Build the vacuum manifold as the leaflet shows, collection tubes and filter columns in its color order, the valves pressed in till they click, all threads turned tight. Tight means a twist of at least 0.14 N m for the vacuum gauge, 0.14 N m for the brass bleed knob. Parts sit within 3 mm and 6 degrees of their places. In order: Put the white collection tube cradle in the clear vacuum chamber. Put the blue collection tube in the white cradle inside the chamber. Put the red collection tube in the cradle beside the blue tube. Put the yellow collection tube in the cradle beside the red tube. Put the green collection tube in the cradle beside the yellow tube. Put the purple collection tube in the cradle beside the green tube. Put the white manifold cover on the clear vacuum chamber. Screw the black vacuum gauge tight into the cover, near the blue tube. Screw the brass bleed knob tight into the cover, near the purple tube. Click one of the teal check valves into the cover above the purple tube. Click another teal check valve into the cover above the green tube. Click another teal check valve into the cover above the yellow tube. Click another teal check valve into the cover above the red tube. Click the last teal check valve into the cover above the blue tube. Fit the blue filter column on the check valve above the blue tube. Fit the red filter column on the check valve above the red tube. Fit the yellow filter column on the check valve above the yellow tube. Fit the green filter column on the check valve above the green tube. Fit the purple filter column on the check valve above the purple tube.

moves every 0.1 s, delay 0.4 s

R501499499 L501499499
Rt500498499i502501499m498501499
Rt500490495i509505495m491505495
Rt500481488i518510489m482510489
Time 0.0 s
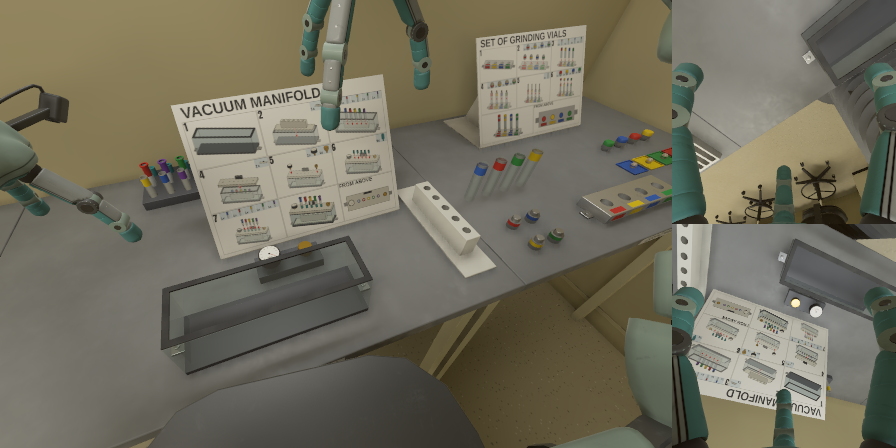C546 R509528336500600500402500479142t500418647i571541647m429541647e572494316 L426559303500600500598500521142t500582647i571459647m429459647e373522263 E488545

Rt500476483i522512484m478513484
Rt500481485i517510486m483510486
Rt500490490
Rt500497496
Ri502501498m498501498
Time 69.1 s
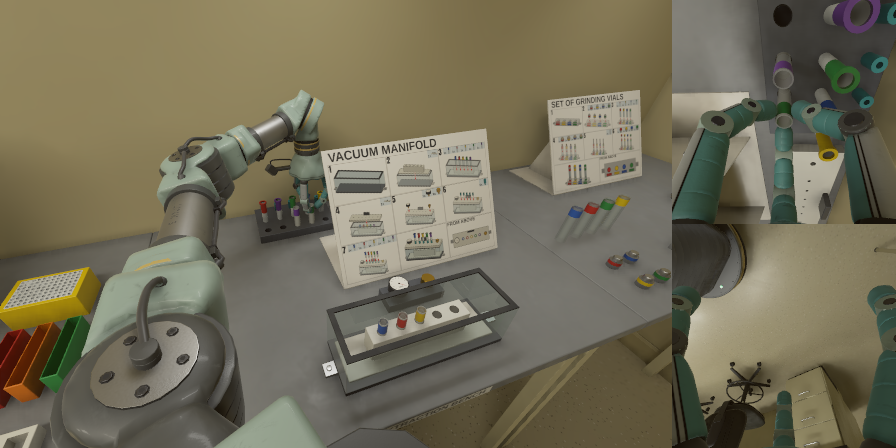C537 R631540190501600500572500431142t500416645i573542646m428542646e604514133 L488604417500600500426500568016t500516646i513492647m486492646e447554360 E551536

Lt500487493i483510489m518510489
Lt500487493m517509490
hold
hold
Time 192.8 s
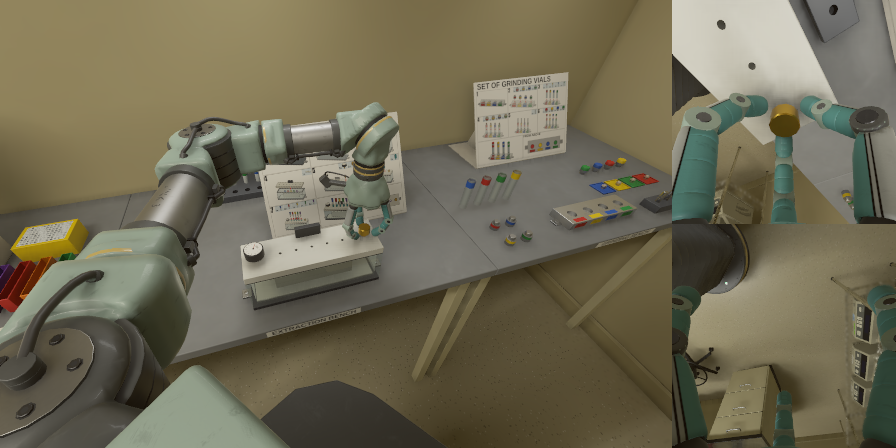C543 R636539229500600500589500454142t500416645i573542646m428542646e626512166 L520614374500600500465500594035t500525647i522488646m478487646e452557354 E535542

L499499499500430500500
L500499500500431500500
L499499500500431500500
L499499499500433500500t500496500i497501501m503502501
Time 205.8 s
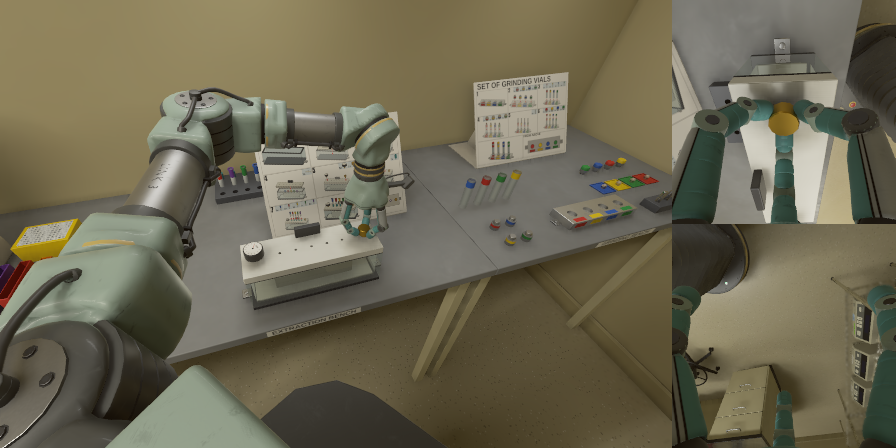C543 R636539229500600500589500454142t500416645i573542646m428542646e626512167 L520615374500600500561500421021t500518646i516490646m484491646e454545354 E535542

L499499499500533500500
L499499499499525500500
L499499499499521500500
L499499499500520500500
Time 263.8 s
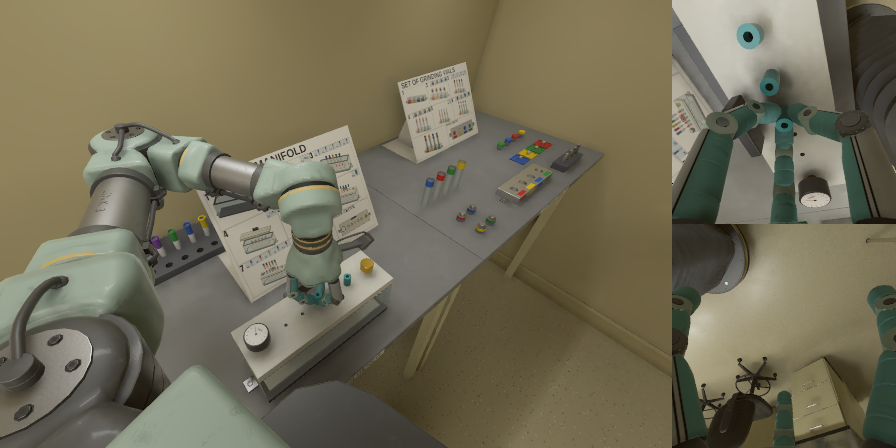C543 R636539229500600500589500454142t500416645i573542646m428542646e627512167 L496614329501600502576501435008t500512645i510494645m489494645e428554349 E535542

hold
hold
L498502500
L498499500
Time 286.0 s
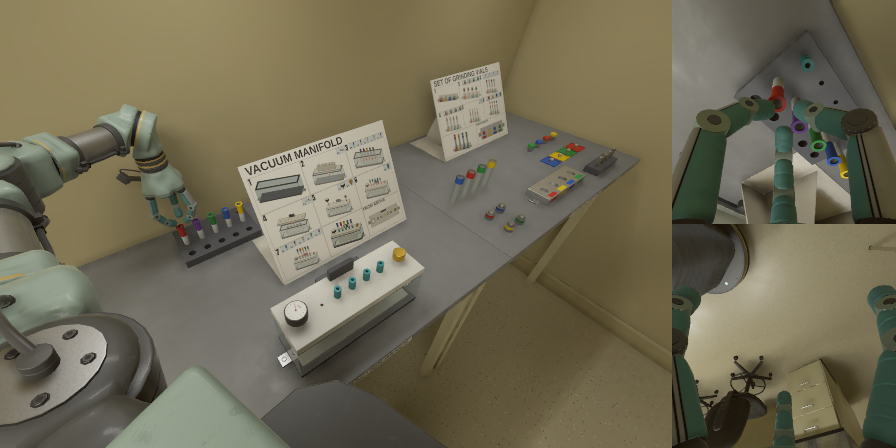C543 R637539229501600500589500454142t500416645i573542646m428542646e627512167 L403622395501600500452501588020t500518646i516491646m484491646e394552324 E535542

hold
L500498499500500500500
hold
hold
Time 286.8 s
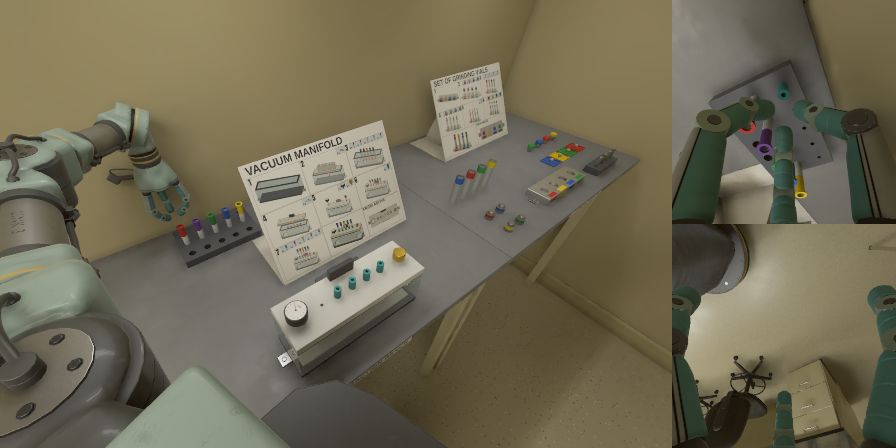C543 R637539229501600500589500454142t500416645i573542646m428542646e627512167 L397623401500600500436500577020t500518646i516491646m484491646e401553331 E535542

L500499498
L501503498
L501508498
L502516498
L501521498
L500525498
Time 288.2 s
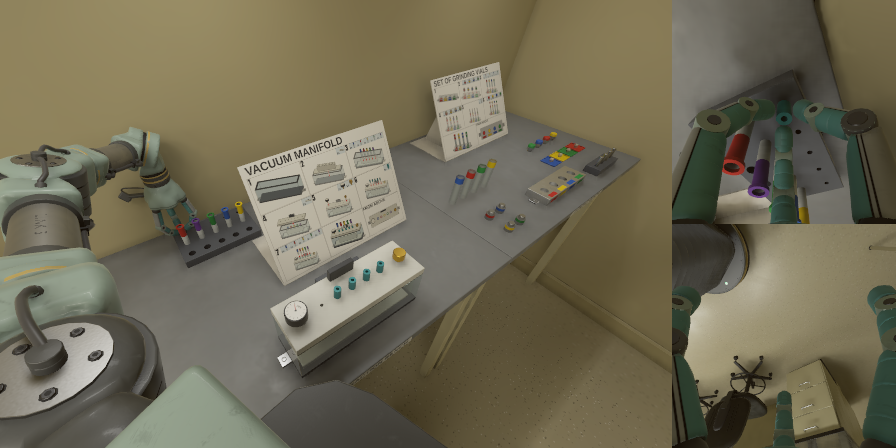C543 R637539229501600500589500454142t500416645i573542646m428542646e627512167 L397637400500600500436500577020t500518646i516491646m484491646e404558333 E535542

Lm503502500
Lt500496500i496502500m504502500
Lt500496500i496502500
Lt500501500i499501500m501500500
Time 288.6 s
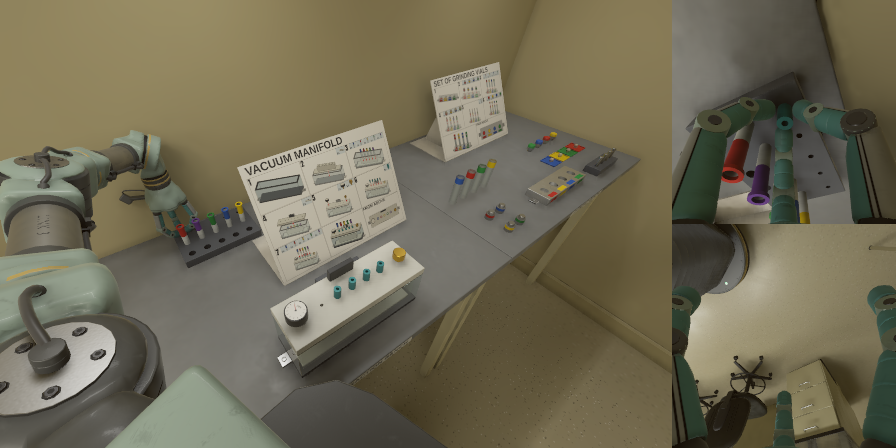C543 R636539229501600500589500454142t500416645i573542646m428542646e627512167 L397638400500600500436500577018t500517646i515492646m485491646e404558333 E535542

Lt500497498i494503497m505503497
Lt500493495i489506493m510506493
Lt500489495i487507492m513508492
hold
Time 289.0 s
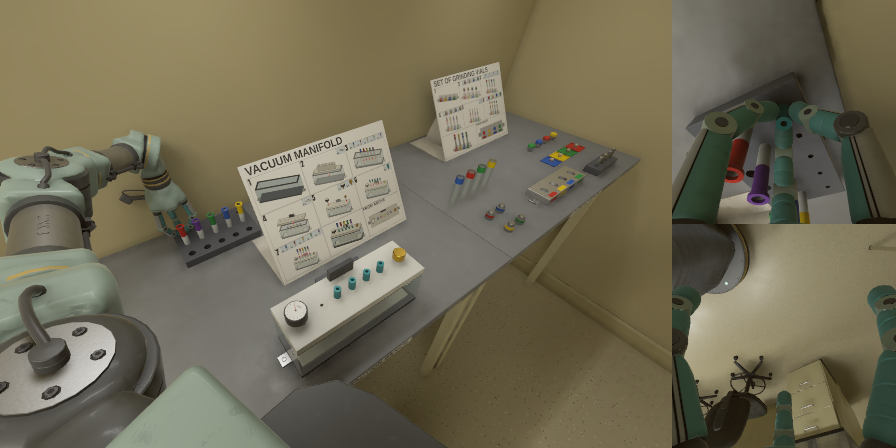C543 R636539229501600500589500454142t500416645i573542646m428542646e627512167 L397638400500600500436500577012t500514647i512493647m487492647e404558333 E535542

Lt500491496m511507494
hold
hold
hold
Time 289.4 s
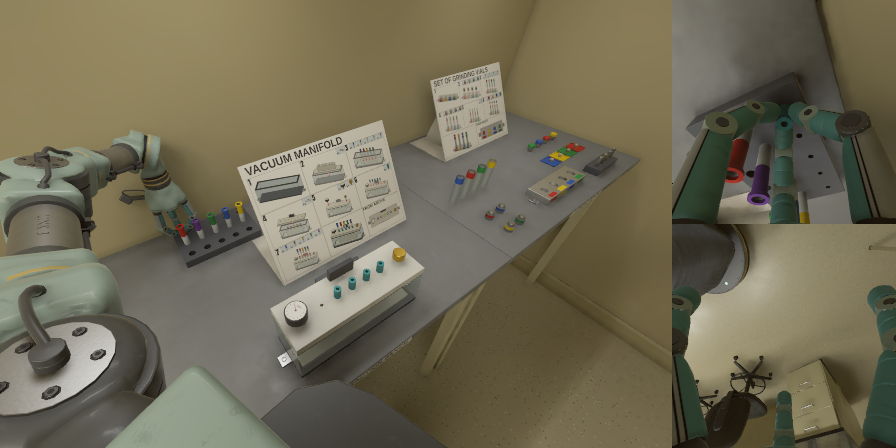C543 R636539229501600500589500454142t500416645i573542646m428542646e627512167 L397638400500600500436500577010t500513645i511494646m489493645e404558333 E535542

hold
L501498498
L502497498
hold
hold
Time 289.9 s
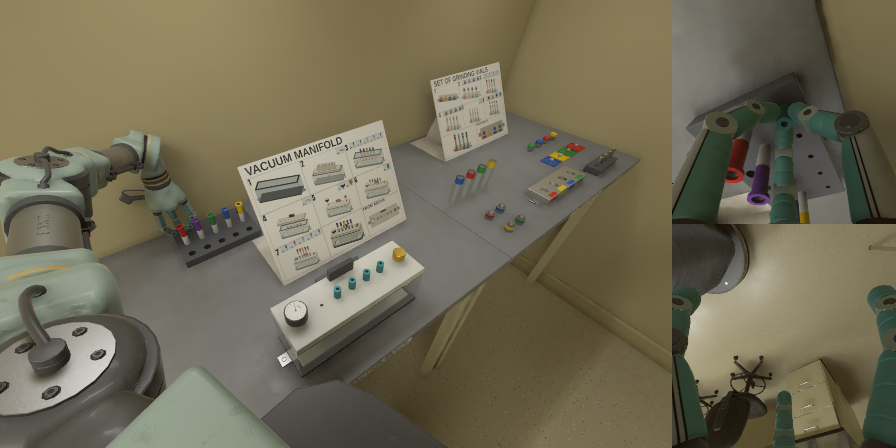C543 R636539229501600500589500454142t500416645i573542646m428542646e627512167 L397638400500600500436500577010t500513646i511494646m489493646e404558333 E535542

hold
L500485499
L501470498
L506453495
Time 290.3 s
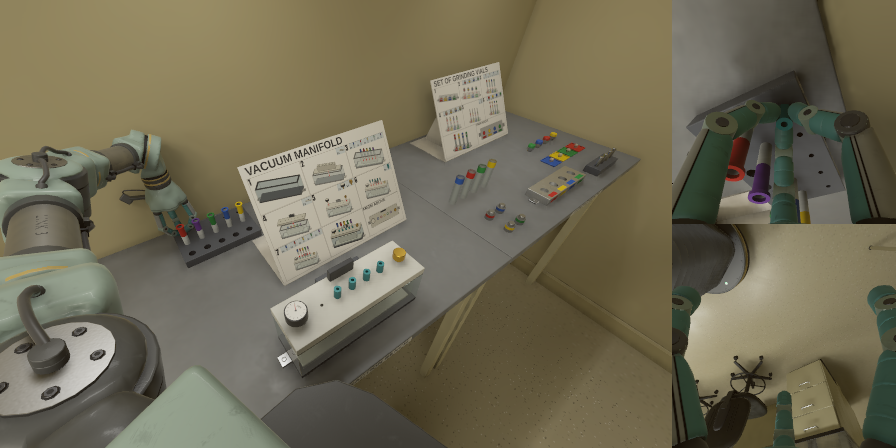C543 R636539229501600500589500454142t500416645i573542646m428542646e627512167 L398638400500600500436500577010t500513646i511494646m489493646e404558333 E535542

L512447489
L526453480
L538466471
L548480464500501500500
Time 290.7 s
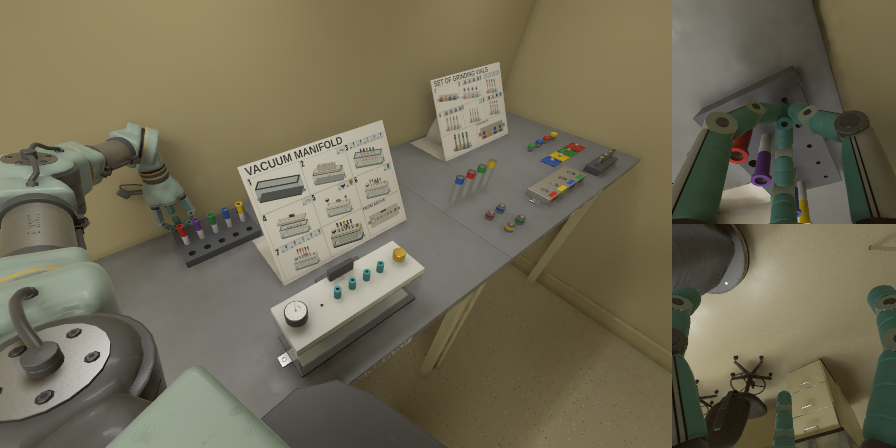C543 R636539229501600500589500454142t500416645i573542646m428542646e627512167 L398632400500600500436500577010t500513646i511494646m489493646e403556332 E535542

L551488462
L553493461
L553494461
L554495460
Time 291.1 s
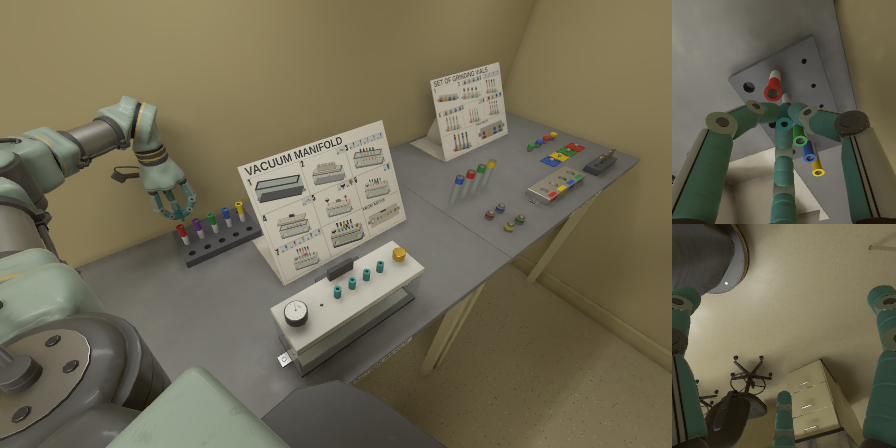C543 R636539229501600500589500454142t500416645i573542646m428542646e627512167 L407617393500600500436500577009t500513646i511494646m489493646e395551325 E535542

L553494460
L553494460499501499500
L553494460
L553494461
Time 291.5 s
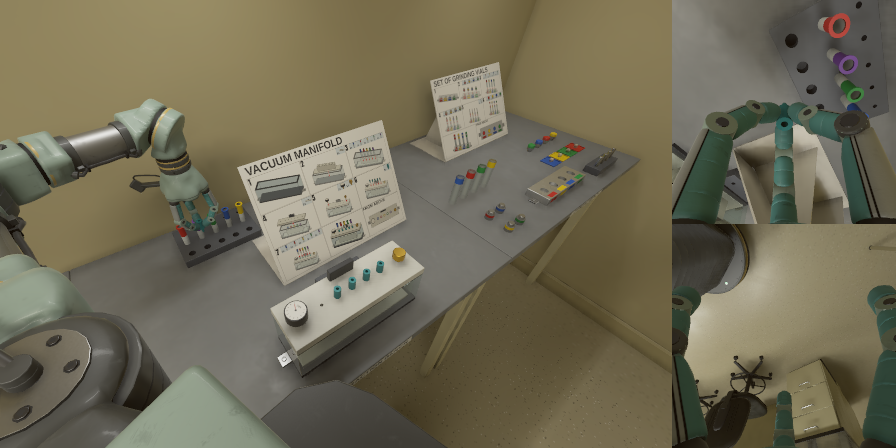C543 R637539229501600500589500454142t500416645i573542646m428542646e627512167 L426614380499600501436499577009t500513646i511494646m489493646e390550319 E535542

L553494461
L552494461499501500500
Re500499501 L552494461e524499526
L552494461
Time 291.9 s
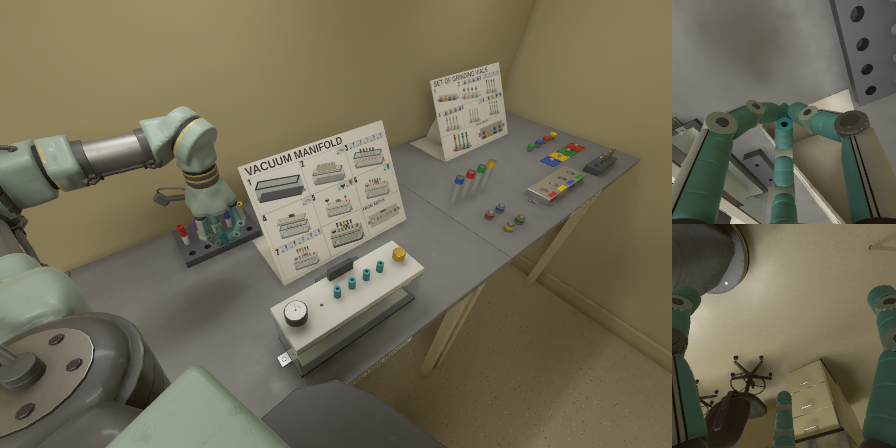C543 R637539229501600500589500454142t500416645i573542646m428542646e627512167 L445613366500600501437499578009t500513646i511494646m489493646e390550320 E535542

L553494462
L553494461500501499500
L552494461
L552494461
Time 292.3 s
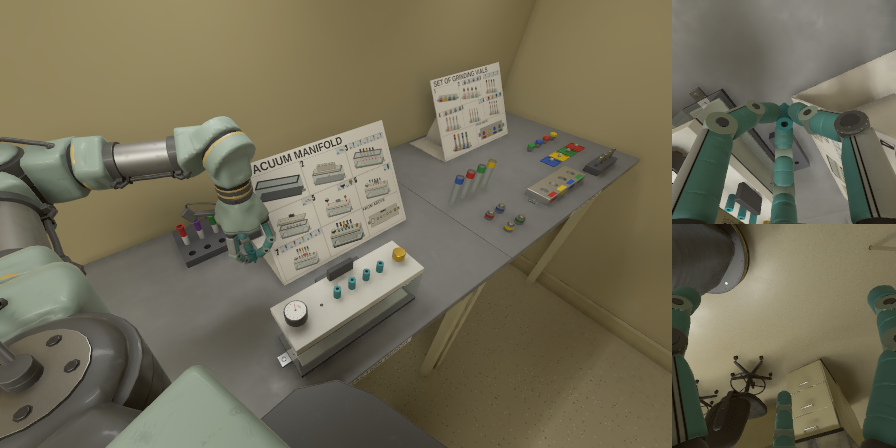C543 R637539229500600500589500454142t500416645i573542646m428542646e627512167 L463611352499600500438500578009t500513646i511494646m489493646e396551327 E535542

L550494462
L543495468e555500528
L532496475
L518497485
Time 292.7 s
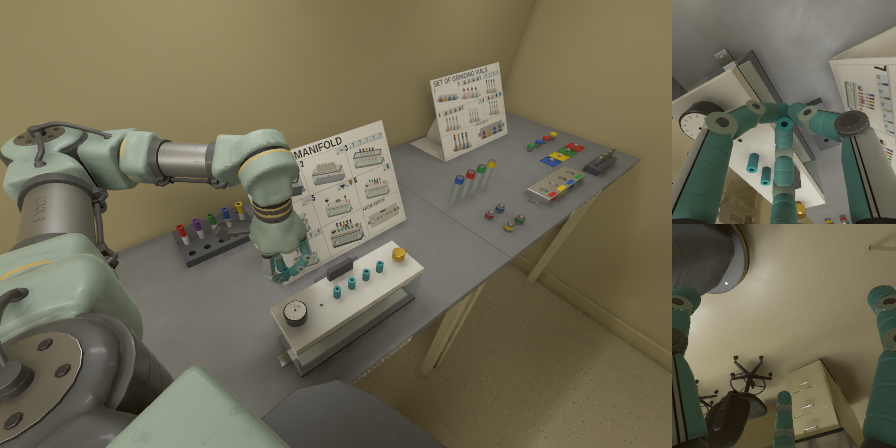C543 R636539229501600500589500454142t500416645i573542646m428542646e627512167 L482609339500600501438499579009t500513646i511494646m489493646e410550338 E535542

hold
Lm510508494
hold
hold
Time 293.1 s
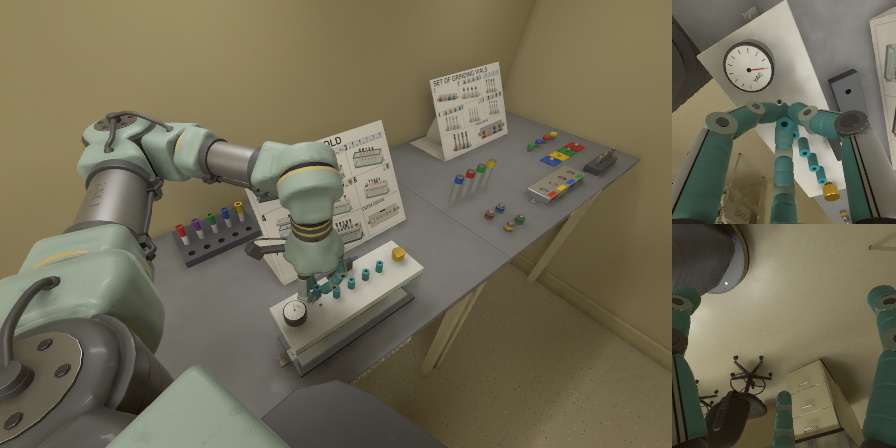C543 R636539229500600500589500454142t500416645i573542646m428542646e626512167 L497608328500600501438499579009t500513646i511494646m489493646e428550348 E535542

hold
hold
L500499499
L499500499
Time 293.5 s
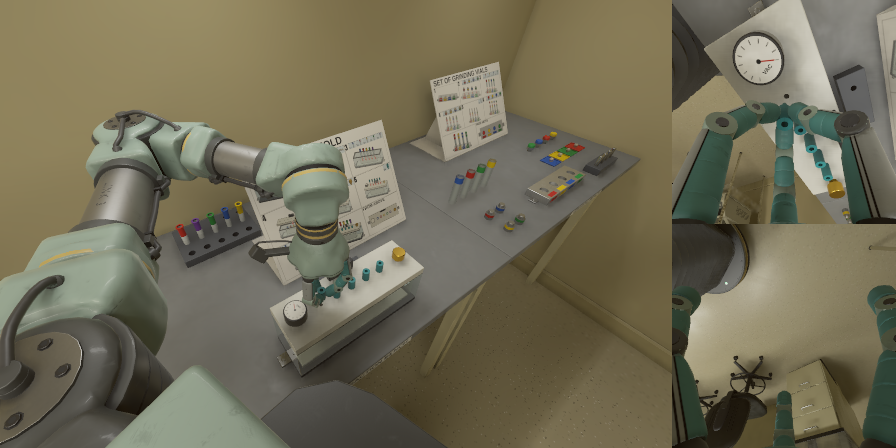C543 R636539229501600500589500454142t500416645i573542646m428542646e626512167 L498608327500600500438500579009t500513646i510494646m488494646e431550350 E535542

L498504500500501501500
L498508501
L498509501
L499508500
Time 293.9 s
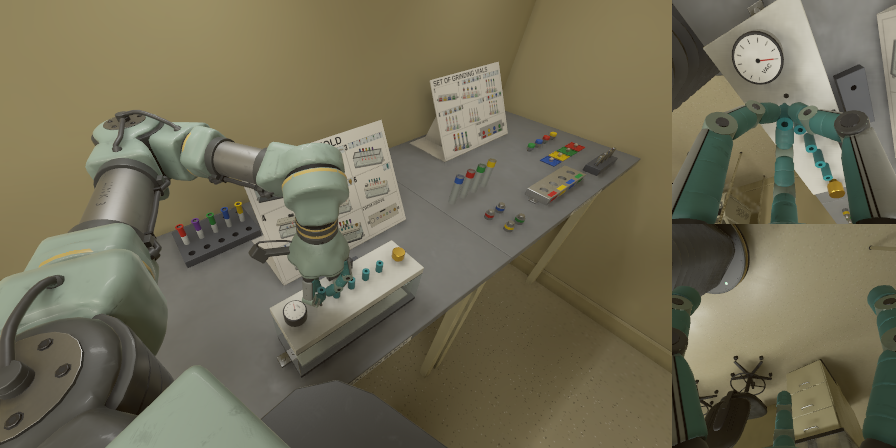C543 R636539229500600500589500454142t500416645i573542646m428542646e626512167 L498608327500600500438500579009t500513646i510494646m488494646e431550350 E535542

L499507500
L499506499
L499504499t500491495i489508493
hold
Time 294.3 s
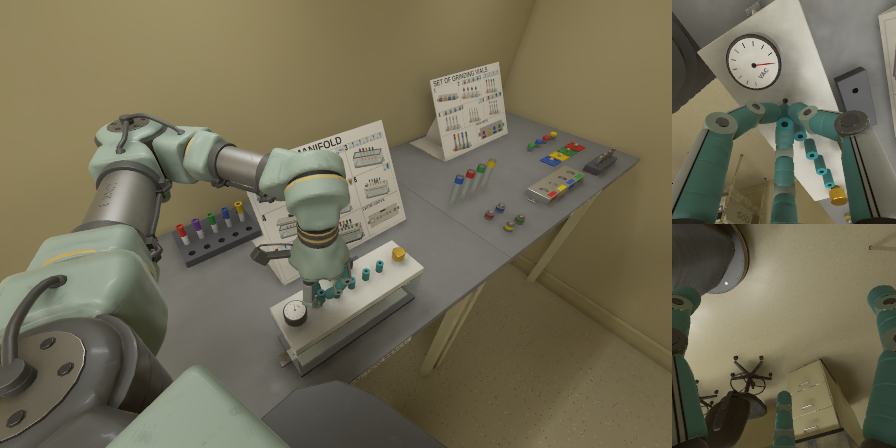C543 R636539229500600500589500454142t500416645i573542646m428542646e626512167 L498610327499600500439499579009t500513646i510494646m488494646e431552350 E535542

hold
hold
L499502499t500485492i483510488m518510488
L499504499t500481489i478513484m523513484
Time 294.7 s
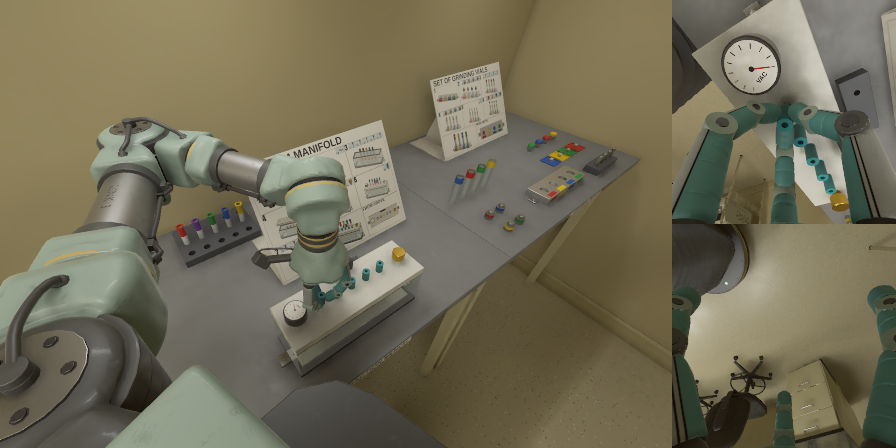C543 R636539229500600500589500454142t500416645i573542646m428542646e626512167 L498612327499600500439499579009t500513646i510494645m488494646e431553350 E535542

L499506499
L499507499t500481489i478513484
L499507500
L499507500
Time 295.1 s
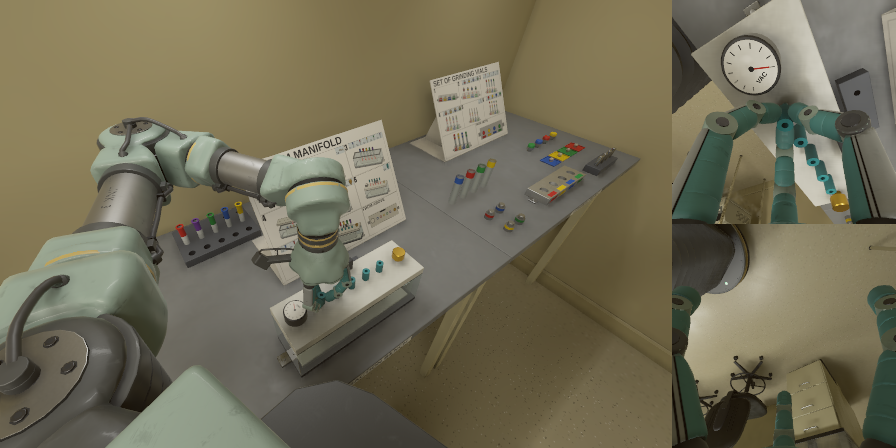C543 R636539229500600500589500454142t500416645i573542646m428542646e626512167 L498613327499600500439499579009t500513645i510495645m489494645e431553350 E535542

L499508499
L499509499
L499509499
Li477513484m523513484
